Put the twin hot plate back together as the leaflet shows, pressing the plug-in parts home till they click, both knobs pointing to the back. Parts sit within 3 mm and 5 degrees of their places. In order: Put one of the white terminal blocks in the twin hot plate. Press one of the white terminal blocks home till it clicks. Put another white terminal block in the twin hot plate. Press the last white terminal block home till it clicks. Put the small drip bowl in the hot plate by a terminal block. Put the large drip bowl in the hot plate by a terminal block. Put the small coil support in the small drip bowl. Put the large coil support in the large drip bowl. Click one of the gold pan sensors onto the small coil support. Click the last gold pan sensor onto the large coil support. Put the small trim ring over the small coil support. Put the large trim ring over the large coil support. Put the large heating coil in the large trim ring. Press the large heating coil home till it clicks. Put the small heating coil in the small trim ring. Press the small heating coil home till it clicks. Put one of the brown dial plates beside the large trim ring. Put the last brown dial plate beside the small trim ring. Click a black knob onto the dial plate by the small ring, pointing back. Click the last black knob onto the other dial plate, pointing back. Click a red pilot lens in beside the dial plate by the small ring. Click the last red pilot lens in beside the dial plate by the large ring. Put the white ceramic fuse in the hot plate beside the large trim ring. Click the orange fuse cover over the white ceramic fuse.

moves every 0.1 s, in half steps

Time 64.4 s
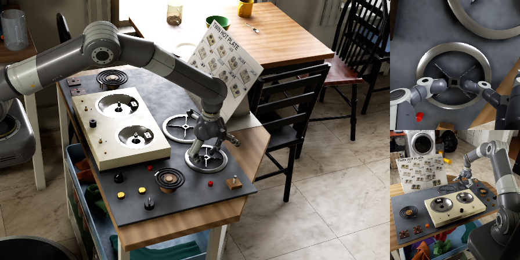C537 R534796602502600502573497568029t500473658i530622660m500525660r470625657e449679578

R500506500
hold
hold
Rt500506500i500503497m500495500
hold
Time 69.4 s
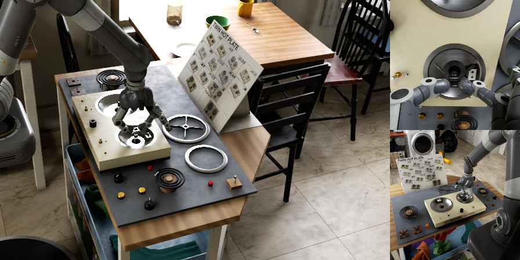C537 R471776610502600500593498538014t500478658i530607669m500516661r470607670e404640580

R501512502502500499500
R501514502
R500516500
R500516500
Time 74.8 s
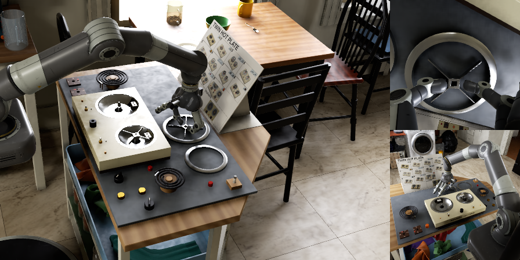C537 R515796646498600502432497573029t500473658i530624657m500525661r470625657e449681588

hold
Rt500504500m500495499
Rt500505500m500494499
hold
Rt500503500m500495500
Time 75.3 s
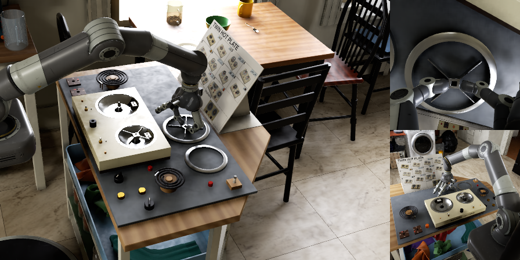C537 R515796646498600502432497573020t500477658i530624657m500520660r470625657e449681588

Rt500503500m500495500
Rt500498500m500495500
Rm500495500
Rt500501499i500499501m500498499r500499501
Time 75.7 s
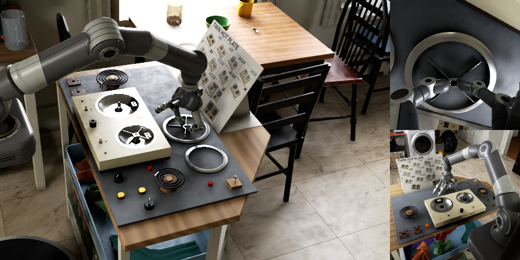C537 R515796646498600502432497573015t500477658i530624657m500515660r470625657e449681588

Rt500504498i500493506m500498498r500494505
Rr500493506
Rt500504499i500492506m500497499r500492506
R500496500i500492506m500496499r500492506
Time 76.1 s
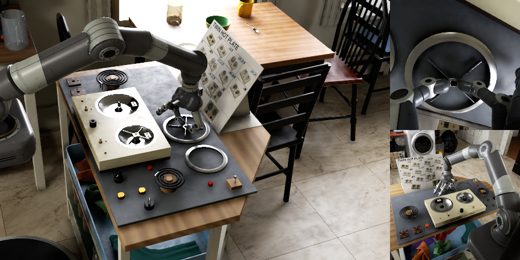C537 R515796646498600502432497573015t500478658i530617663m500516660r470618662e449681588

R500488500i500492506r500492506
R500474500i500492505m500495498r500492505
R500464500i500494504r500492505
R500470500i500495503r500493504
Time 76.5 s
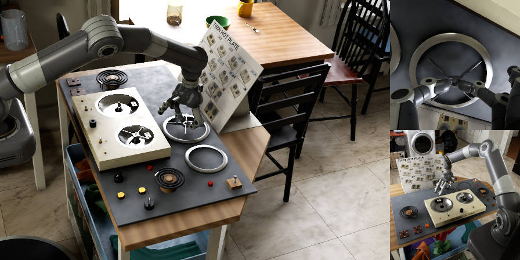C537 R515791646498600503432497573015t500478658i530608670m500516660r470608669e447679588

R500482500i500495503r500495503
R500492500
hold
hold
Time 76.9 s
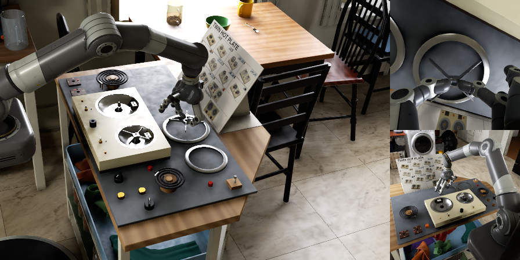C537 R515788646498600502432497573014t500478658i530603672m500516660r470603672e447678588

hold
R488484501500510500500
R472464503500522500500i500501499
R455446507500538500500m500496498r500501499
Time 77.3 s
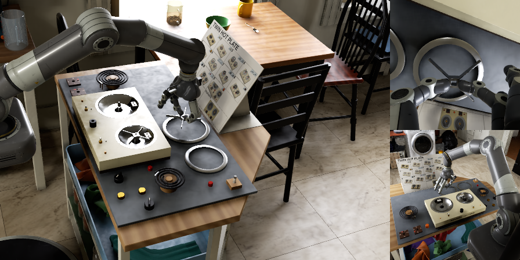C537 R511783647498600503441497581014t500478658i530603672m500516660r470603672e444674587

R439440509500552500500i500502499r500502499
R432438509500558500500i500502499r500503499
R428442512500562500500
R428460512501564502500i500502499r500501499
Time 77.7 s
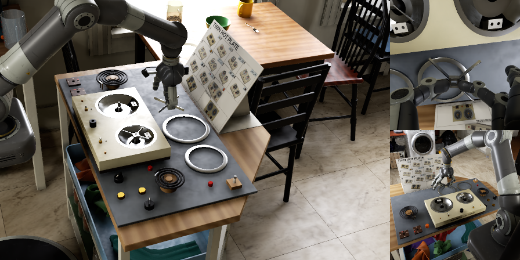C537 R496771649501600504483496598014t500478658i530605671m500516660r470606671e431659588

R426478511501564502500
R426486511501564502500r500501499
R426488511500564500500i500501499
R427492513500562500500
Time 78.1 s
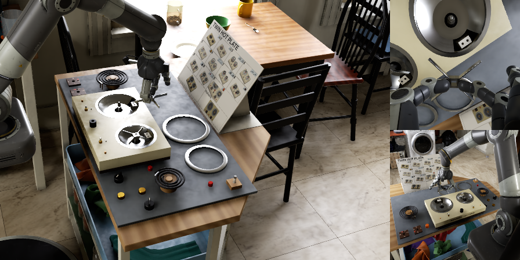C537 R479768651503600504532495595014t500478658i530607670m500516660r470607670e418649590

R427494513501562502500
R428496512501564502500
R427498510500564500500e456478508
R431504512498558501500
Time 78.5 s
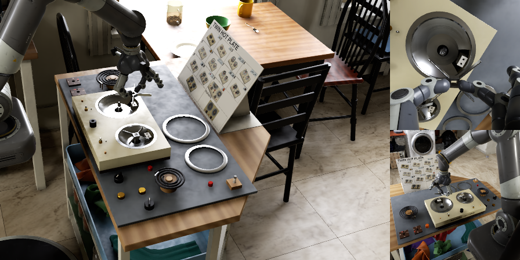C537 R463767654505600503572495569014t500478658i530607670m500516660r470607670e406643592

R437510510498554501500
R449520509500546500500
R458528507500536500500
R475530504500522500500
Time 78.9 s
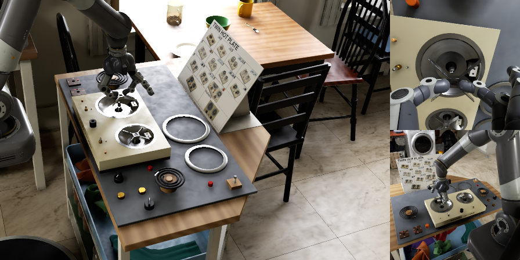C537 R453772656505600501590495542014t500478658i530607670m500516660r470607670e401641595

R487526502500510500500
hold
R499504498
hold
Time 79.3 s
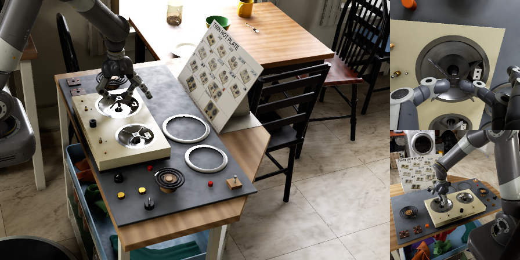C537 R452775656505600500591495540014t500478658i530607670m500516660r470607670e402642597

R500500500
hold
hold
R500504500500502500500
R501508502
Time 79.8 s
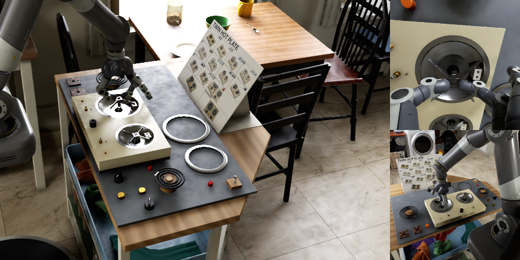C537 R452776656505600500592495539014t500478658i530607670m500516660r470607670e402642597

R501510502
R501510502
R500512500
R500516500
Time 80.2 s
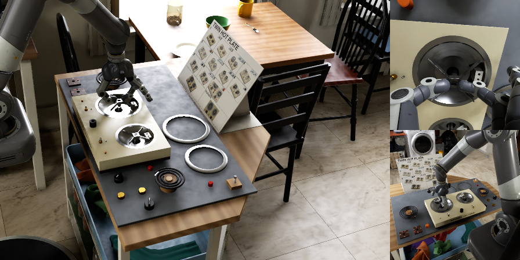C537 R452778656505600500592495539014t500478658i530607670m500516660r470607670e403643598

R500518500
R500516500
R500510500
R500506500
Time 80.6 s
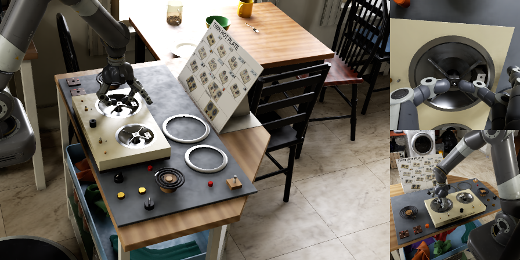C537 R452781656505600500592495539014t500478658i530607670m500516660r470607670e405644599

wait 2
Rt500501500
Rm500499499
Rt500499500m500501500
Rt500498500m500503500
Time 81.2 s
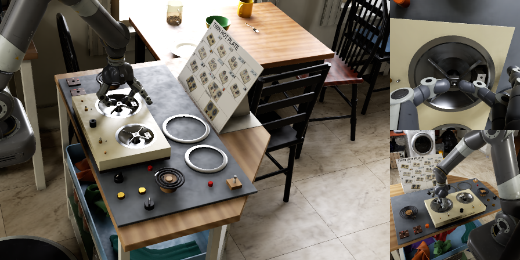C537 R452782656505600500592495539015t500478658i530607670m500516660r470607670e405644599

Rt500496500m500504500
Rt500495500i500503498m500507500r500503498
Rt500497500i500510493r500510493
Rt500499500i500512492r500512491
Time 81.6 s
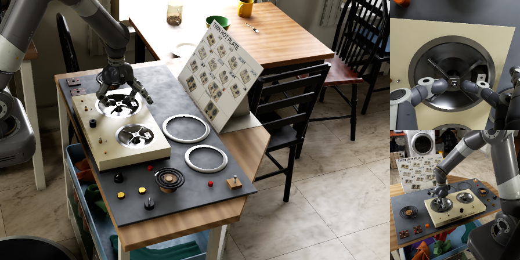C537 R452782656505600500592495539026t500474658i530613666m500523660r470613666e405644599

Ri500511492m500501500r500511492
Ri500508494r500507495
R499496498t500498500i500505496m500502500r500505496
R500480497500502500500r500503497
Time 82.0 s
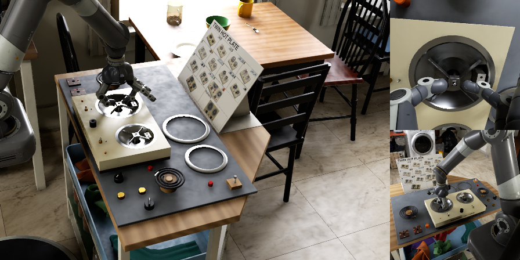C537 R452781656505600500592495539028t500473658i530624658m500524660r470622659e405644599

R503462488500508500500i500501499r500503498
R511454462500520500500
R519456433502536499500
R525466413502548499500
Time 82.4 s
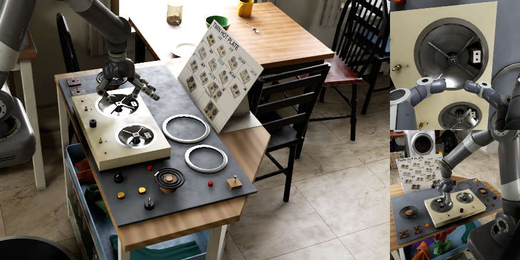C537 R455771646507600500598494520030t500472658i530623659m500526660r470625657e398639593

R526478402500554500500i500502498
R531484399499556498500
R531488396499556498500
R529490395499556498500
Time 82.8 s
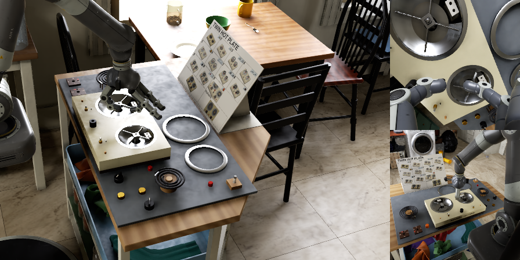C537 R461768623507600498597493477030t500472658i530623659m500526660r470625657e392636586

R530492397499556498500i500503497
R530498397499558498500
R530502397498558497500
R530506397498556497500
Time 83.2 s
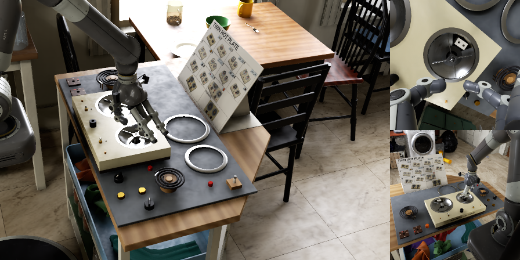C537 R468768600507600495577491437030t500472658i530622659m500526660r470625657e391635582

R530510397496556498500
R530516397497556500500
R531518399499554498500
R529524400496554498500
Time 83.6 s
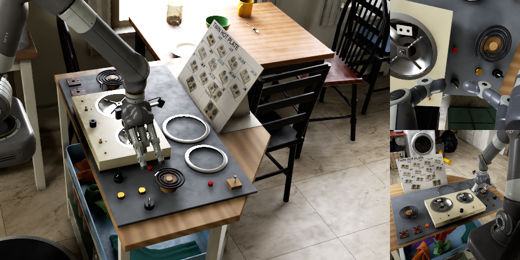C537 R475771577504600491544491411030t500472658i530622659m500526660r470625657e397637579

R527532407496552498500
R524550422496542498500
R519562435496534498500e560528490
R514560452499526498500
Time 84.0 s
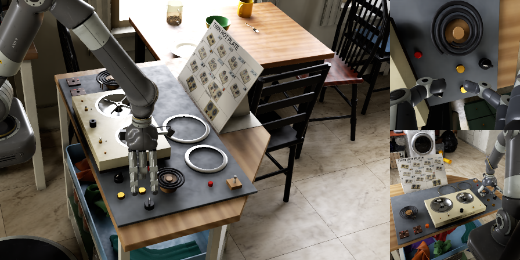C537 R479783561501599489514489402030t500472658i530622659m500526660r470625657e409642577

R511550464499520498500
R506536478499512498500
R503524488499506498500
hold
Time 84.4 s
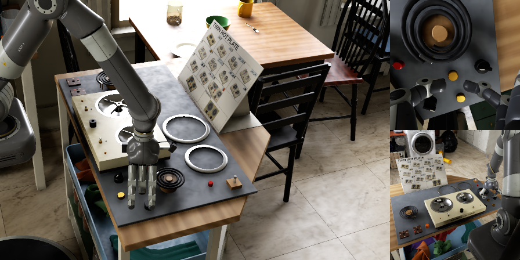C537 R481790556500599488505488401030t500472658i530622659m500526660r470625657e417646576

R500502497
hold
hold
hold
R498510501
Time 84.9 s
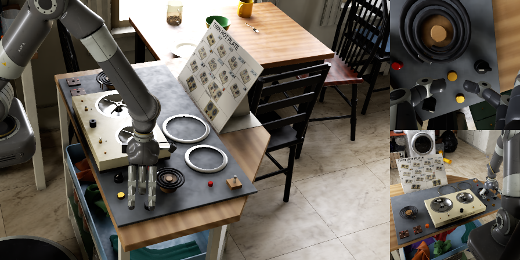C537 R481790556501599488506488401030t500472658i530622659m500526660r470625657e417646576

R498520501
R500524500
R502522499
R500518500
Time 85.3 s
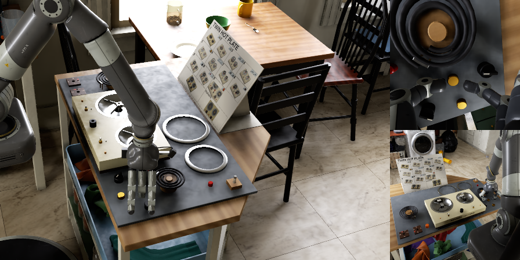C537 R480795556500599488506488401030t500472658i530622659m500526660r470625657e420649576

R501512502
hold
hold
Rt500504500i500502498m500495500
Rt500505500
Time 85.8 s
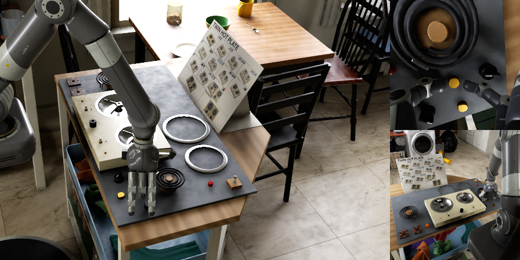C537 R481796556501599488506488401029t500473658i530622659m500525660r470625657e421649577

Rm500495500
Rt500504500m500494500
Rm500495500
Rt500503500m500494500
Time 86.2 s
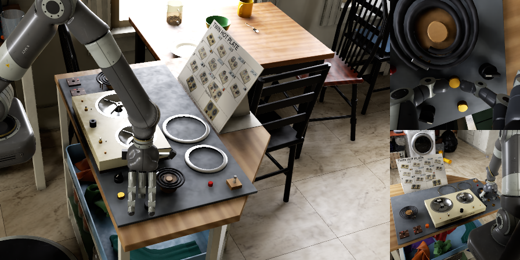C537 R481796556501599488506488401018t500477658i530621660m500518661r470625657e421649577

Rt500499499m500498498
R500502500t500501498i500499500m500496497r500496503
Ri500497503r500493506
Rt500503499i500496503m500496499r500493506
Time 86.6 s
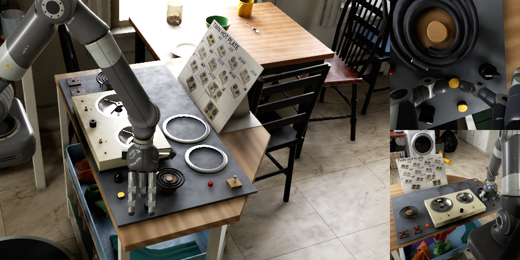C537 R481796556501599488506488401017t500477657i530618663m500517659r470620661e421649577

Ri500498502r500492506
R500494500i500497502r500493505
R500488500i500496503r500494504
R500476500i500496503m500495498r500494504
